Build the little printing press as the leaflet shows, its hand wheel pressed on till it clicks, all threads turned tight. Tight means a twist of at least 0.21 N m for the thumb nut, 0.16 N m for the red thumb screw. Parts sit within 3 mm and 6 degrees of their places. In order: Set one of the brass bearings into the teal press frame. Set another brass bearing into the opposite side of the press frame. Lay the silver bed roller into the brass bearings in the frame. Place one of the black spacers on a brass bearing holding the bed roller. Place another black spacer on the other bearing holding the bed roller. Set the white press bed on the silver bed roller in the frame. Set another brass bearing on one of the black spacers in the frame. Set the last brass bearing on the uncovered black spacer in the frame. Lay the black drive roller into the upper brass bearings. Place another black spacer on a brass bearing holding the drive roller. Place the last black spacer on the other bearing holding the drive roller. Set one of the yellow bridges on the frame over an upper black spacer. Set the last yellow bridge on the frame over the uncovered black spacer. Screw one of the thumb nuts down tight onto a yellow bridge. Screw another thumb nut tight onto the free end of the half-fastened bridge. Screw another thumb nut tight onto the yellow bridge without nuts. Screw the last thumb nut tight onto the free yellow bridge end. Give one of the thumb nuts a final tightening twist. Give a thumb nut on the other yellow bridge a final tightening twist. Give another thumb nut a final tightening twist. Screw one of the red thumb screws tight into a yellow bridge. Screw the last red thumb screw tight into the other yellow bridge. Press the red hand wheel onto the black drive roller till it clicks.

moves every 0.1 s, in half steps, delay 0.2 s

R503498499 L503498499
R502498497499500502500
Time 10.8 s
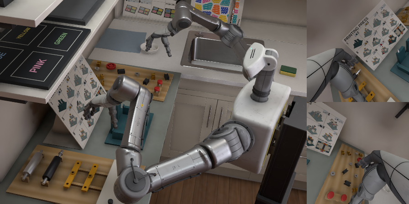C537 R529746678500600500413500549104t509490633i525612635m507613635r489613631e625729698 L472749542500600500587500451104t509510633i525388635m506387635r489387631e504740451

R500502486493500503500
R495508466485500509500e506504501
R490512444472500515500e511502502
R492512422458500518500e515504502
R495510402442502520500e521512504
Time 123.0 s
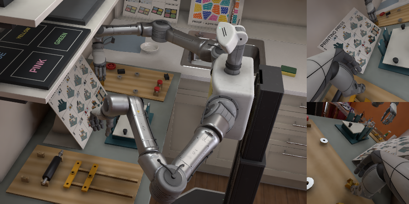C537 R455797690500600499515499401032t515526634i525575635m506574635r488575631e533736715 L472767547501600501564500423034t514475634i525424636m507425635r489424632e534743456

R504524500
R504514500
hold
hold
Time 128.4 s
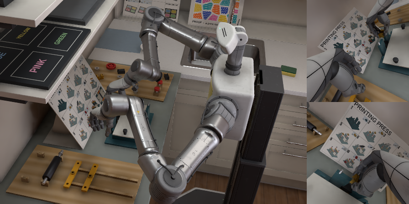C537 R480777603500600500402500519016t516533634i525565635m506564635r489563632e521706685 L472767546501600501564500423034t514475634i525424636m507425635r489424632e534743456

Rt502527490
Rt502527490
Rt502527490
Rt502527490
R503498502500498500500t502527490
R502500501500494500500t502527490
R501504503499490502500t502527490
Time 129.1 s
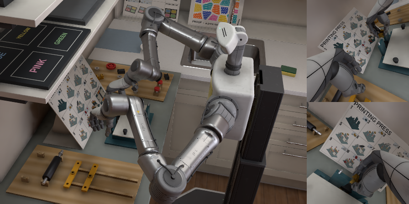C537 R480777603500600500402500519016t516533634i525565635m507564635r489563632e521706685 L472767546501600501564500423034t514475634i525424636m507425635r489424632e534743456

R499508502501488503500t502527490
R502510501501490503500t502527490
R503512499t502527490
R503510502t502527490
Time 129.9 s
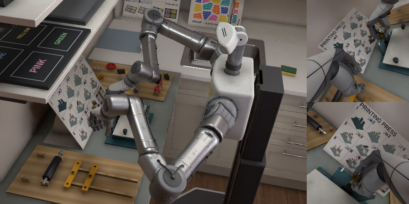C537 R479781603498600501401498510016t516533634i525565635m507564635r489563632e520709687 L472767546501600501564500423034t514475634i525424636m507425635r489424632e534743456

Rt502527490
Rt502527490
R503502502t501527490
R503510502t501527490
R503522502t501527490e495512497
R502532501t501527490
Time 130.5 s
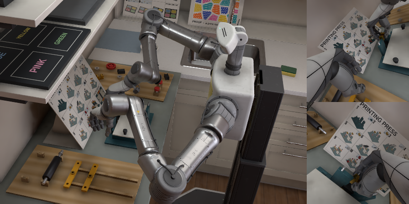C537 R479782603498600500401498511016t516533634i525565635m507564635r489563632e520710687 L472767546501600501564500423034t514475634i525424636m507425635r489424632e534743456

R502536501t501527490
R503532502t501527490
R503522502t501527490
R503514502t501527490
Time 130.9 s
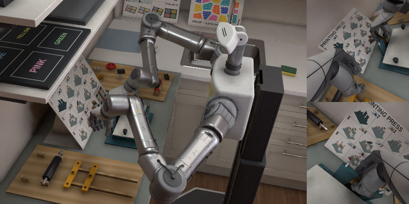C537 R479789603499600501401499510016t516533634i525565635m507564635r489563632e519714686 L472767546501600501564500423034t514475634i525424636m507425635r489424632e534743456

R503508502t501515495i499492497m500495498r500497499
Rt500501500i500499500m500499500r500499500
Rt500499500i500501500m500501500r500501500
hold
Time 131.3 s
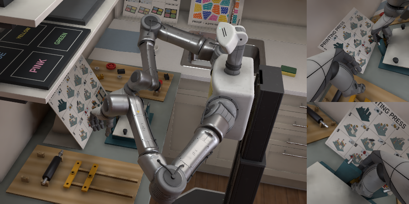C537 R479792603498600500401498511017t516532634i525565635m507564635r489563632e518717686 L472766546501600501564500423034t514475634i525424636m507425635r489424632e534743456

Ri500501500m500501500r500501500
Rt500500499i500501500m500501500r500502500
Rt499496500i500505500m500505500r500505500
Ri500505500m500506500r500508500
Rm500505500r500507500
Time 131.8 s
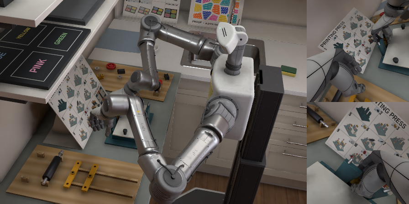C537 R479792603498600500401498511020t515530634i525568636m507566635r489565632e518717686 L472767546501600501564500423034t514475634i525424636m507425635r489424632e534743456

Rt500501500
hold
hold
R502482501 L505490496500494500500
R502464501 L509482489500486500500
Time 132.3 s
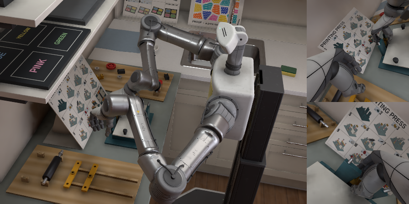C537 R479792603498600501401498511028t515528634i525572636m507572635r489573632e518717686 L472767546501600501564500423034t514475634i525424636m507425635r489424632e534743456

R503434502e512454503 L514476481499470502500
R505410503e520434506 L520474472499454502500
R509394515 L523474467499444502500
R515394533 L524476466497440501500
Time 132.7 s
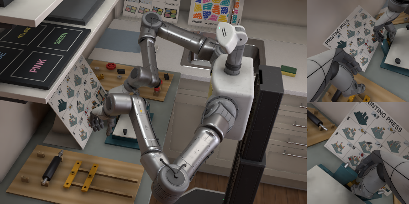C537 R479785603498600500401498511028t515529634i525573636m507572635r489573632e520712687 L473764544501600500572500431034t514475634i525424636m507425635r489424632e536740455

R522414566 L521480471497446501500
R530438595499502497500e564464583 L515486476499456502500
R536458608e572476592 L511494483500472500500
R539470612501504498500e578488594 L509500489498484499500
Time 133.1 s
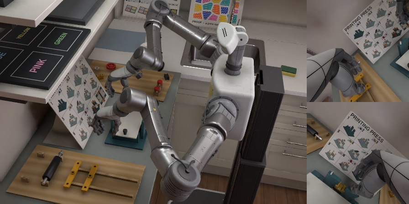C537 R482764610498600500401498511028t515529634i525573636m507572635r489573632e528698695 L477759536500600500594500466034t514475634i525424636m507425635r489424632e543731452

R540478613e585496591
R539482614501504498500e593502589 L504500498
R540484617501504498500e600506584
R540488610501504498500e601510576
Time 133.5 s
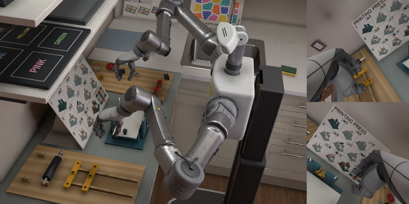C537 R489757634499600500401499513028t515529634i525573636m507572635r489573632e545695715 L479759534500600500598500480034t514475634i525424636m507425635r489424632e545729451

R530492580e573508549
R518496547501502498500
R509498527
R507498519e507536519
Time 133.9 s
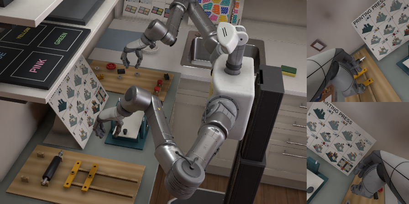C537 R497754656499600500401499515028t515529634i525573636m507572635r489573632e566696731 L479759534500600500598500480034t514475634i525424636m507425635r489424632e545729451

R509498522e488592530
R512498529e481618530
R512498534e486606522
R512498529500502500500e492588516
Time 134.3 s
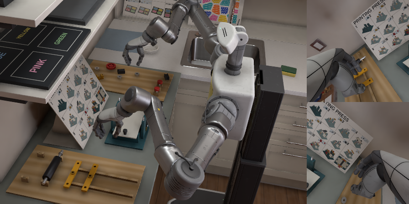C537 R498754660499600500401499515028t515529634i525573636m507572635r489573632e568705736 L479759533500600500598500480034t514475634i525424636m507425635r489424632e545729451

R515498533e499584513
R522498559501502498500e521594520
R530498587501504498500e562566529
R537502603
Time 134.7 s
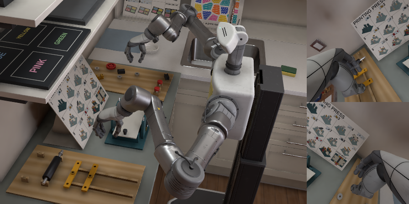C537 R500753668499600500401499516028t515529634i525573636m507572635r489573632e568725741 L479759534500600500598500480034t514475634i525424636m507425635r489424632e545729451

R541504608500504500500e626494532
R536510596
R528520576
R515522547
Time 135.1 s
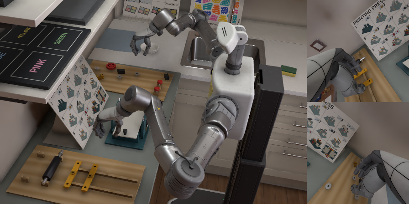C537 R507754688500600500402500518028t515529634i525573636m507572635r489573632e589732748 L479759534500600500598500480034t514475634i525424636m507425635r489424632e545729451

R508522521
R504514505
hold
hold
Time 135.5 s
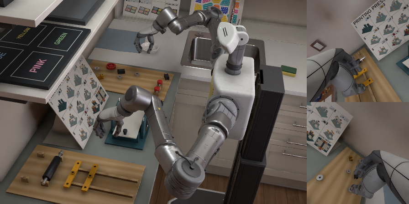C537 R511758699500600500402500519028t515529634i525573636m507572635r489573632e605728749 L479759534500600500598500480034t514475634i525424636m507425635r489424632e545729451

hold
hold
hold
R501500498 L502500497
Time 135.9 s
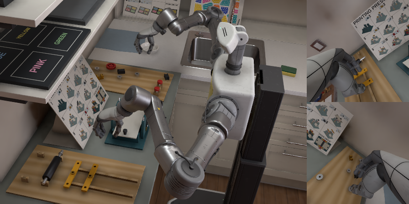C537 R511759699500600500402500519028t515529634i525573636m507572635r489573632e605728749 L479759534500600500598500480034t514475634i525424636m507425635r489424632e545729451

hold
hold
hold
R490500501501502498500t500497500i500503500m500503500r500503500
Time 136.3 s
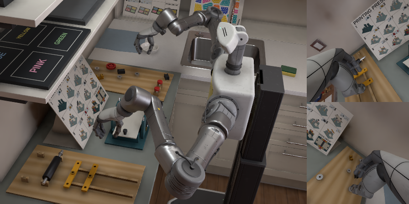C537 R511759699500600500402500519028t515529634i525573636m507572635r489573632e605728749 L479759533500600500598500480034t514475634i525424636m507425635r489424632e545729451

R471504501501506498500t499494500i500506500m500507500r500506500
R441512503500514500500t499493500i500507500m500508500r500507500
R419520506500524500500m500505500
R401528507502532501500
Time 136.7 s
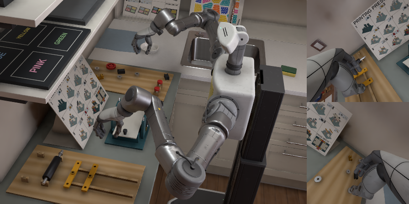C537 R506760700501600500403501522037t514525634i525577636m507577635r489578632e600732749 L479759533500600499598500480034t514475634i525424636m507425635r489424632e545729451

R394532504502536501500
R393536506502538501500
R394538507502538504500
R394542507502538504500
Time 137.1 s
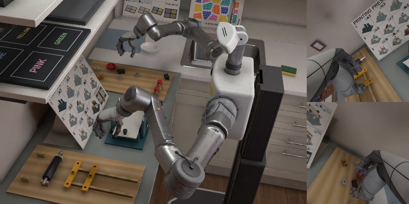C537 R488765701502600499409502541043t514521634i525580636m507581635r489581632e576744744 L479759533500600499598500480034t514475634i525424636m507425635r489424632e545729451

R395546505503536502500
R400554505503532502500
R409560506502528504500
R435564506502520504500e456524458
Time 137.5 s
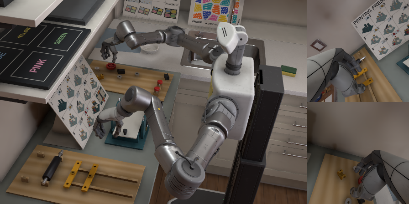C537 R461776702502600500426502567043t514521634i525580636m507581635r489581632e554752733 L479759533500600499598500480034t514475634i525424636m507425635r489424632e545729451

R464562505502510504500e478526475
R485548505e494526487
R498532503
R502516501
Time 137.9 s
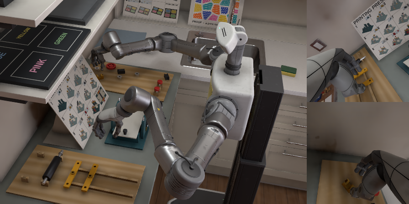C537 R449789703502600500434501575043t514521634i525580636m507581635r489581632e544757724 L479759533500600500598500480034t514475634i525424636m507425635r489424632e545729451

hold
hold
hold
R503508502
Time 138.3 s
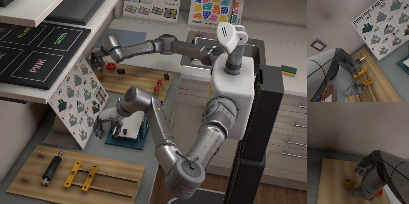C537 R448792703500600501434500575043t514521634i525580636m507581635r489581632e544760723 L479759533500600500598500480034t514475634i525424636m507425635r489424632e545729451

R503520502499500502500
R502536501
R502546501
R503546502
